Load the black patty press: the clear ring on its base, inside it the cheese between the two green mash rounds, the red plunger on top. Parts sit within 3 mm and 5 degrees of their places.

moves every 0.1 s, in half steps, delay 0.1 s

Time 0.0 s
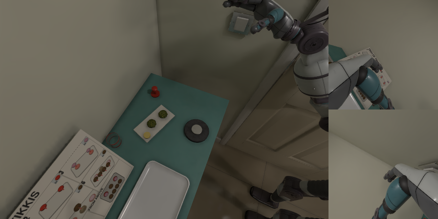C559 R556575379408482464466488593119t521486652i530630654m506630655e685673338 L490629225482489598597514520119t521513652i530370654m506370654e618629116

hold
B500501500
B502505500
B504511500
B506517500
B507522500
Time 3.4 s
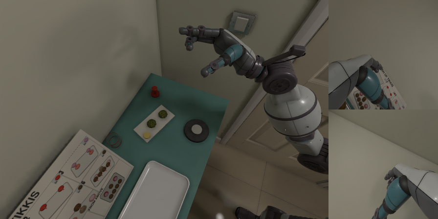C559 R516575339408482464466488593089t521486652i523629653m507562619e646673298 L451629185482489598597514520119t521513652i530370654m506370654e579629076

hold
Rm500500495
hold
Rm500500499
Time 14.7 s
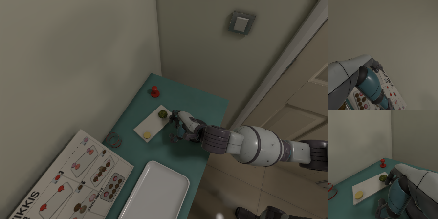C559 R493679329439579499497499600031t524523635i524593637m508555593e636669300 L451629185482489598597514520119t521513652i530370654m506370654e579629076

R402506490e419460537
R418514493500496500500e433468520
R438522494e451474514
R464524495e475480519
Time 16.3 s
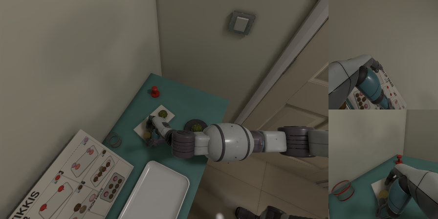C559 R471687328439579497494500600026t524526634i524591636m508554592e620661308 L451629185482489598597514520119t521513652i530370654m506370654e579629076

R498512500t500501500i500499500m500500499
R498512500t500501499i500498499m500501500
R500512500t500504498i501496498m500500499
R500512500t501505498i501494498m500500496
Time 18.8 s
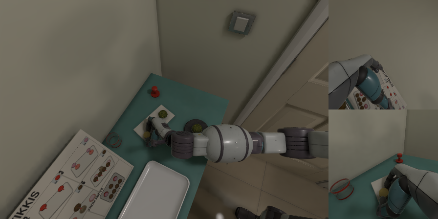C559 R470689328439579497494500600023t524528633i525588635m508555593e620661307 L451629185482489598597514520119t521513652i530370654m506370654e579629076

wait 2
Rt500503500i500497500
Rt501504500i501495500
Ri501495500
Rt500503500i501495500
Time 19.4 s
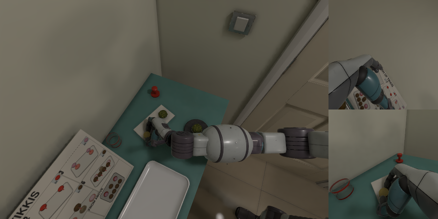C559 R470689328439579497494500600017t524531633i526584635m508555593e620661307 L451629185482489598597514520119t521513652i530370654m506370654e579629076

Ri501495500
Rt500502500i501495500
Rt500498500i500499500
Rt500501499i500498499m500500499
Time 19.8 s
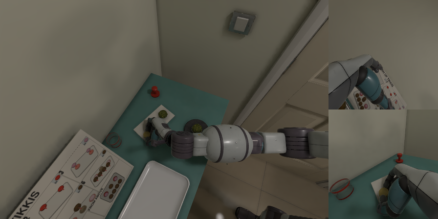C559 R470689328439579497494500600014t524532634i526580636m508555593e620661307 L451629185482489598597514520119t521513652i530370654m506370654e579629076

Rt500503498i500497498m500499496
Rt500503499
R500494500t500504498i500495498m500500496
R500478500m500500496
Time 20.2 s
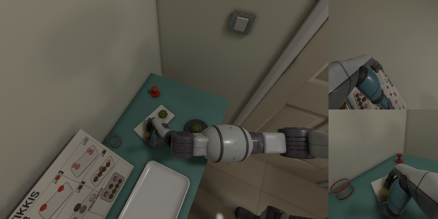C559 R470689328439579497494500600013t524533634i526580635m508554589e620661307 L451629185482489598597514520119t521513652i530370654m506370654e579629076

R510458500i501494498m500500496
R526446503500502502500m500500496e515500515
R552450504500506500500m500500496e535506517
R578462509500506500500t500504499m500500496e557514518
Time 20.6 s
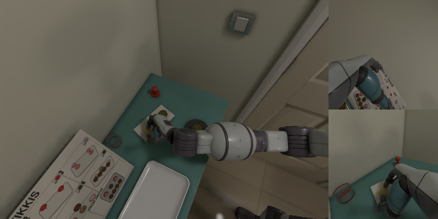C559 R476680328439579498496500600013t524533633i526581636m509554584e624661309 L450629185482489598597514520119t521513652i530370654m506370654e579628076

R594476510500506500500t500504498i501493497m500500496e575520519
R604492512500506500500t500505498m500501497e585520517
R604498510500506498500e587518515
R604498512500506498500m500502499e590514513
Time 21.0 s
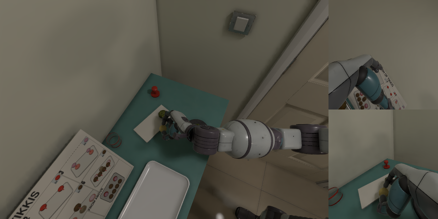C559 R496676330438579500500500600014t524533634i526580635m509555579e641665312 L451629185482489598597514520119t521513652i530370654m506370654e579628076

R604502510500508498500e592510511
R604502510500508500500e594506510
R600504510500506500500e592504509
R594508512500506498500e586502507
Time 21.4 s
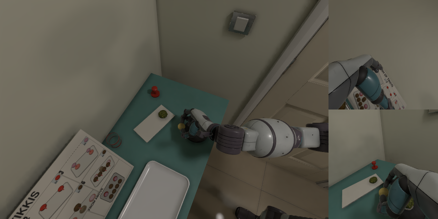C559 R517676332438579503505500600014t524533634i526580635m509556579e660667314 L451629185482489598597514520119t521513652i530370654m506370654e579628076

R580512509500506498500e574500503
R560514506500508500500e556500498
R540522503
R518520501500504498500
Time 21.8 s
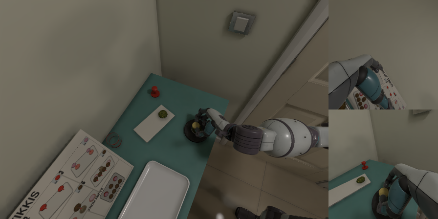C559 R530680334439579506510500600014t524533634i526580635m509556579e672667314 L451629185482489598597514520119t521513652i530370654m506370654e579628076

R504510502
hold
R500502500500500500500
hold
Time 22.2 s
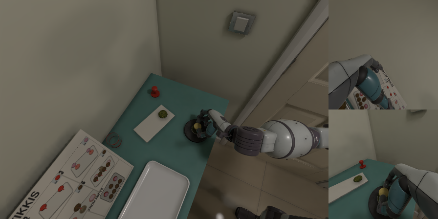C559 R531681334439579507510500599014t524533634i526580635m509556579e673667314 L451629185482489598597514520119t521513652i530370654m506370654e579629076

R500500500
R498502498
R498504496
R498508494
R500510496
R500508498
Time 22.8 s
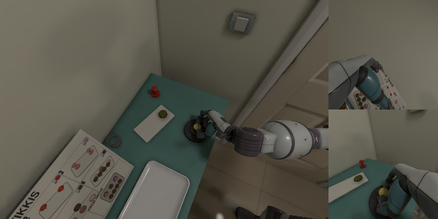C559 R530682333439579507510500599014t524533634i526580635m509556579e673668313 L451629185482489598597514520119t521513652i530370654m506370654e579629076

R500506500
R500506500
hold
R500500500
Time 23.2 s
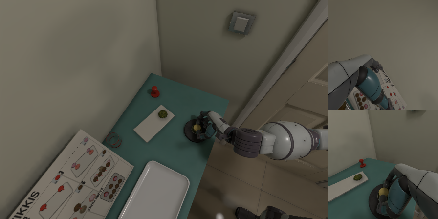C559 R531683333439579507510500599014t525533634i526580635m509556579e673668313 L451629185482489598597514520119t521513652i530370654m506370654e579629076

R500498500
hold
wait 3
Rt499503498i501495498
R500498500t500501500i500499500
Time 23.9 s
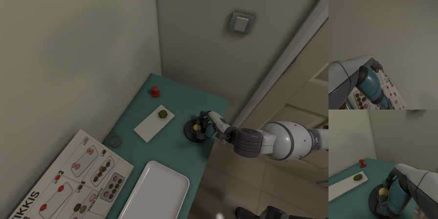C559 R531683333439579507510500599014t525533634i526580635m509556579e673668313 L451629185482489598597514520119t521513652i530370654m506370654e579629076

Rt500499500i500501500
hold
Rt500498500i500501500
Rt500497500i499505500m500499505
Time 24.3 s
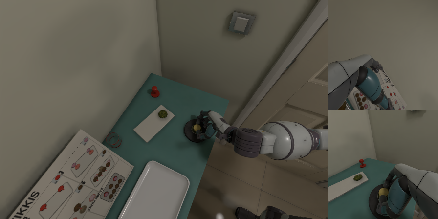C559 R531683333439579507510500599016t524532634i526581635m509556579e673668313 L451629185482489598597514520119t521513652i530370654m506370654e579629076

Rt500494500i499508500m500500507
Rt500492501i499510500m500500507
Rt500493502i499508501m500500507
Rt499496501m500499506
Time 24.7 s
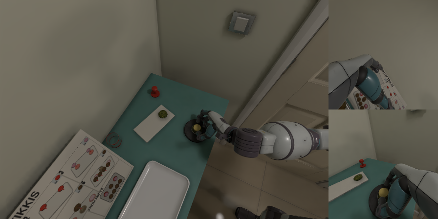C559 R531683333439579507510500599029t524524635i525591636m509556587e673668313 L451629185482489598597514520119t521513652i530370654m506370654e579629076

Rm500499505
Rm500499503
R498498502
R496486504
R488474508
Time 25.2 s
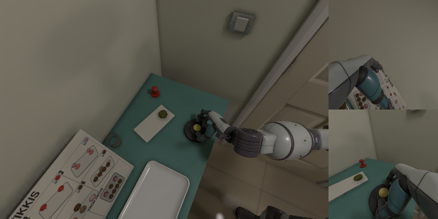C559 R530682333439579507510500599031t523523635i524593636m509554592e672668313 L451629185482489598597514520119t521513652i530370654m506370654e579629076

R467470519
R447478532e443494516
R428486541e429490517
R420494547e423488515
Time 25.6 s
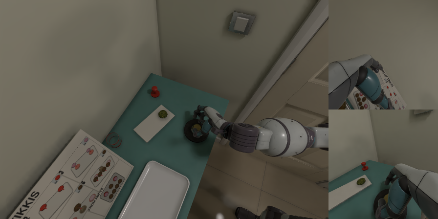C559 R523677338439579507510500599031t523523635i524593636m509554593e662667316 L451629185482489598597514520119t521513652i530370654m506370654e579629076

R416494549e421486513
R418500549e424484511
R420502547500500500500e426482509
R424504545e430482507
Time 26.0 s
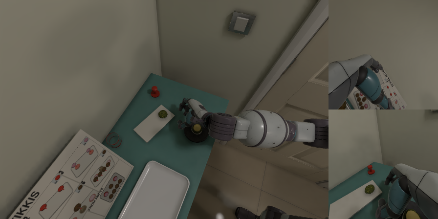C559 R505677348440580506510500599031t523523635i524593636m509554593e646663318 L451629185482489598597514520119t521513652i530370654m506370654e579629076

R437512538e442484504
R451518528e458490500
R471518515e476494497
R490520506e492500496
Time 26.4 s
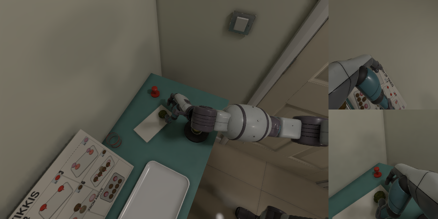C559 R493679355440580506510500599031t523523635i524593636m509554593e636661318 L450629185482489598597514520119t521513652i530370654m506370654e579629076

R498512502
hold
R500500500
hold
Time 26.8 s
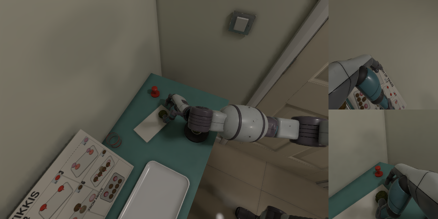C559 R492681356440579506510500599031t523523635i524593636m509554593e636661318 L451629185482489598597514520119t521513652i530370654m506370654e579628076

hold
hold
hold
R500498500
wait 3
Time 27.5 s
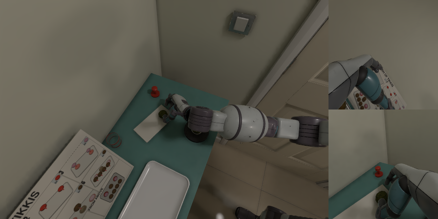C559 R492681356440579506510500599031t523523635i524593636m509554593e636661318 L451629185482489598597514520119t521513652i530370654m506370654e579628076

R494510502
R488520502
R486528501
R490528500
R496522500
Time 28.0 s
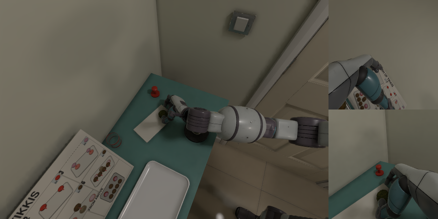C559 R490685356440580506510500599031t523523635i524593636m509554593e634661317 L451629185482489598597514520119t521513652i530370654m506370654e579629076

R500516500
hold
hold
R500500500
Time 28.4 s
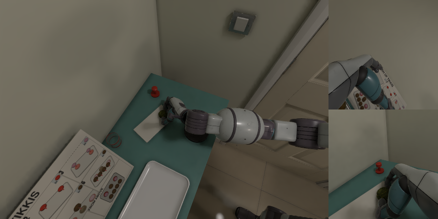C559 R490688356440579506510500599031t523523635i524593636m509554593e635662316 L451629185482489598597514520119t521513652i530370654m506370654e579628076

hold
Rt500502498i500498498
Rt501505498i501495498
hold
Ri500495500
Rt500503500i500496500
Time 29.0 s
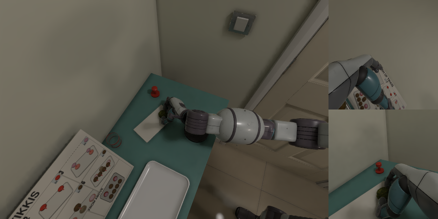C559 R490688356440579506510500599024t524527633i525589635m509554593e635662316 L451629185482489598597514520119t521513652i530370654m506370654e579628076

Rt500504500i501496500
Rt500502500i500499500
Rt500500499i500498499
Rt500502499i500496499m500500497
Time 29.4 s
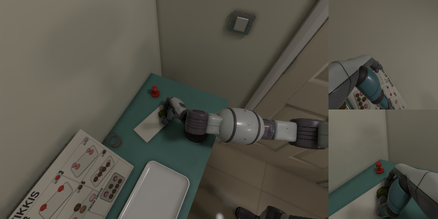C559 R490688356440579506510500599021t524529633i525587635m509554593e635662316 L451629185482489598597514520119t521513652i530370654m506370654e579628076

Rt500504498i501495498m500499496
R500498500
R500484500t500505499i501494498m500500496
R502466498m500500496e498494512
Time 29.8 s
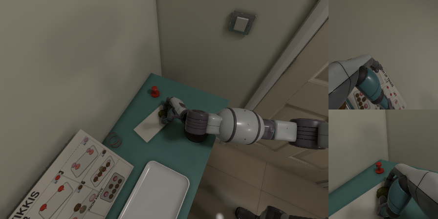C559 R490687356440579506510500599019t524530632i526585634m509553589e635662316 L451629185482489598597514520119t521513652i530370654m506370654e579628076

R510448494t500503500i500496500m500500496e501492516
R523440487t500503500i500497500m500500496e511496514
R533452481t500499501i500500502m500501508
R525478487t500502501i500497502
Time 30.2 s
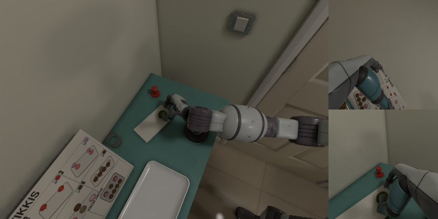C559 R493677354439579507510500599011t524535632i526579633m509554584e637661319 L450629185482489598597514520119t521513652i530370654m506370654e579628076

Rt500503501
Ri501495500
Rt500504500i501495500
Rt500503500i501495500
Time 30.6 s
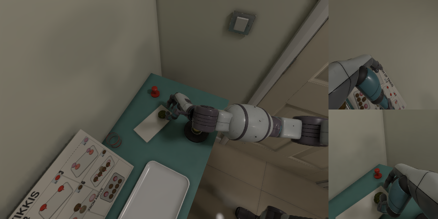C559 R495675353440579506510500599007t525537633i527575635m509555593e638661319 L451629185482489598597514520119t521513652i530370654m506370654e579629076

Rt499503500i500495500
Rt499503500i500495500
Rt500504500i501495500
Rt500505500i500495500
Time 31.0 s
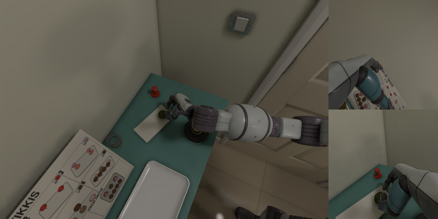C559 R495675353440579506510500599001t524541633i527569636m509555593e638661319 L451629185482489598597514520119t521513652i530370654m506370654e579629076

Rt500505500
R500498500t500502500i499505500
R500488500t500497500i499509500
R498478500t500492500i498512500
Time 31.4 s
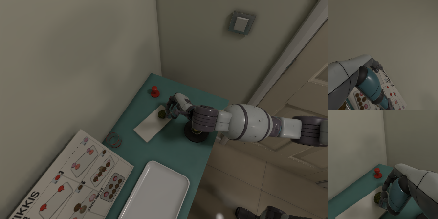C559 R495675353440579506510500599000t524545634i527569636m509555593e638661319 L451629185482489598597514520119t521513652i530370654m506370654e579629076

R492488504t500490500i499511500
R486512509t500489502i499511500
R488534512t500489502i499511500
R490540508t500489501i498511500
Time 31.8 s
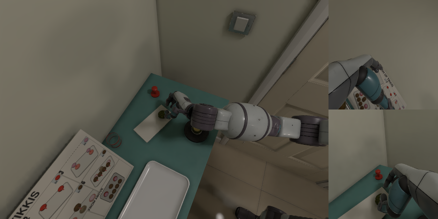C559 R493675354440580506510500599015t524534635i526583636m509555593e636661318 L451629185482489598597514520119t521513652i530370654m506370654e579629076

R496534504t500491500i499508501
R498524500i499505501e504500500
R502512500
hold
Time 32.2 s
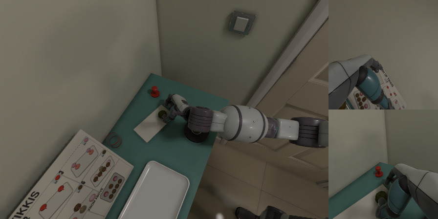C559 R492681355440579506510500599030t524523635i524593636m509555593e636661318 L451629185482489598597514520119t521513652i530370654m506370654e579628076

hold
hold
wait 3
R498498500
hold
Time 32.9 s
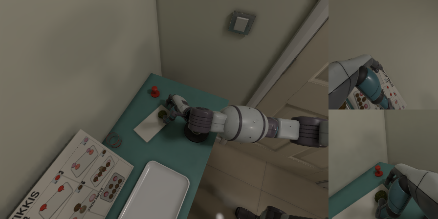C559 R493681355440579506510500599030t524523635i524593637m509555593e636661318 L451629185482489598597514520119t521513652i530370654m506370654e579629076

hold
hold
R492512502
R484522501
R484530501
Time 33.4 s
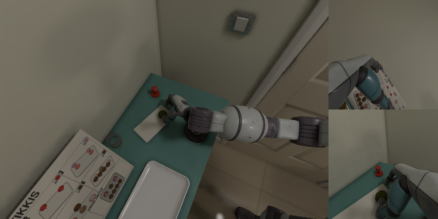C559 R491683355440580506510500599030t524523635i524593637m509555593e635661317 L451629185482489598597514520119t521513652i530370654m506370654e579629076

R488530500
R496526500
R500518500
hold
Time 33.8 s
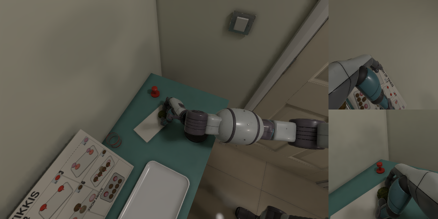C559 R489688355440580506510500599030t524523635i524593637m509555593e634662315 L451629185482489598597514520119t521513652i530370654m506370654e579629076

R500502500
hold
hold
Rt500502498i500498498
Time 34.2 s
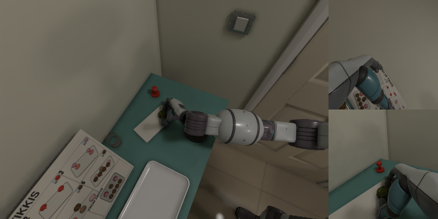C559 R489689355440579506510500599030t524523635i524593636m509555593e634662315 L451629185482489598597514520119t521513652i530370654m506370654e579628076

Rt500505498i501495498
hold
Ri501495500
Rt500503500i500496500
Rt500503500i500496500
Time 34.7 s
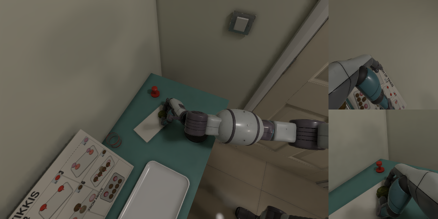C559 R489689355440579506510500599023t524528633i525587635m509555593e634662315 L451629185482489598597514520119t521513652i530370654m506370654e579628076

Rt500499500i500499500
Rt500501499i500498499m500500498
Rt501504499i501496499m500499496
Rt501505499i501495499
R500498500t500506499i501494499m500500496
R500484500t500506498i501494498m500500496
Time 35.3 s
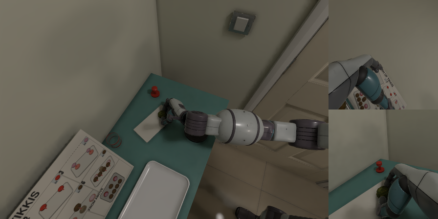C559 R489689355440579506510500599021t524528634i525586635m509554589e634662315 L451629185482489598597514520119t521513652i530370654m506370654e579629076

R502466500t500505498m500500496e498494512
R510446494t500503499i500497499m500500496e503494516
R525440487m500500496e514498513
R549446474m500501497e536506507
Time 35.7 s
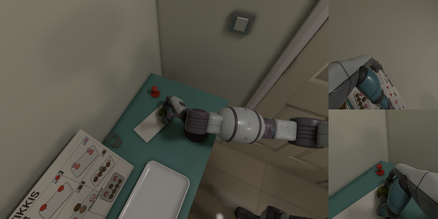C559 R491681354439579507510500599021t524529634i525586635m509554584e635661318 L450629185482489598597514520119t521513652i530370654m506370654e579629076

R571456463e556512502
R586476455t500504499i501496499e572518499
R590490451i501495498m500500499e578518493
R592500451t500505498m500500498e582518491
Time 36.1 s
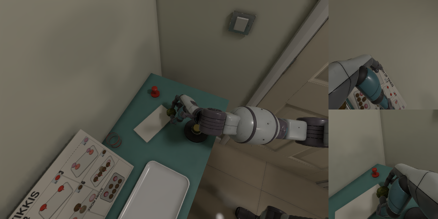C559 R505673347439579507510500599021t524529634i525586636m509555582e649664317 L451629185482489598597514520119t521513652i530370654m506370654e579628076

R590502453i501494498m500501497e582514489
R586508455t500506498e578512489
R576508461e570508489
R559516468e558506490
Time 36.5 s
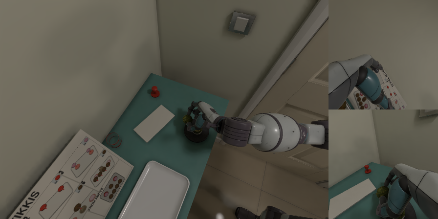C559 R523673337439579507510500599021t524529634i525586635m509556579e665667315 L451629185482489598597514520119t521513652i530370654m506370654e579628076

R543520478e544504492
R522522489e526502493
R508516496t500504498i500495498e510502494
Rt500502499i500497499m500499501e502500498
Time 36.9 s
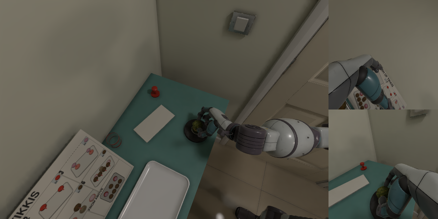C559 R531677334439579507510500599021t524529634i525586635m509556579e672668314 L451629185482489598597514520119t521513652i530370654m506370654e579629076

Rm500499503
hold
Rm500500503
R500502500
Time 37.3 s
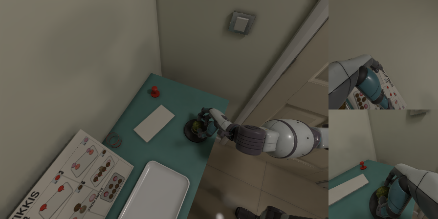C559 R531678334440579506510500599021t524529634i525586636m509555582e672668314 L451629185482489598597514520119t521513652i530370654m506370654e579629076

R500504498
R500506498
R500508500
R500510500
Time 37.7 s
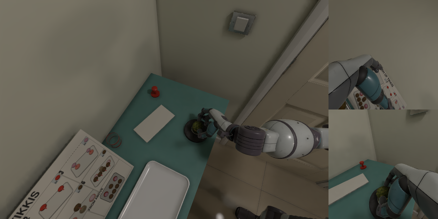C559 R531679333440579506510500599021t524529634i525586636m509555583e672668313 L451629185482489598597514520119t521513652i530370654m506370654e579629076

R500510500
hold
R500504500
R500504500
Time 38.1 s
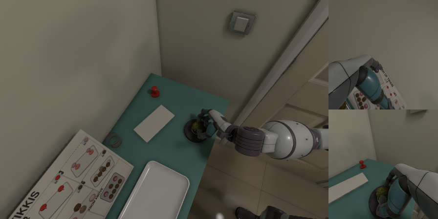C559 R531680333440579506510500599021t524529634i525586636m509555583e672668313 L451629185482489598597514520119t521513652i530370654m506370654e579629076

R500506500
R500506500
R500500500
R500498500
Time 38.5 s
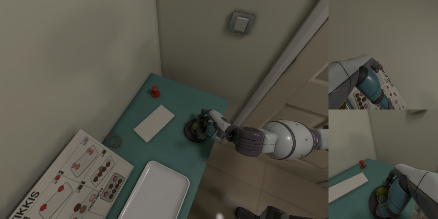C559 R531681333439579507510500599021t524529634i525586635m509555583e673668313 L451629185482489598597514520119t521513652i530370654m506370654e579629076

hold
hold
hold
hold
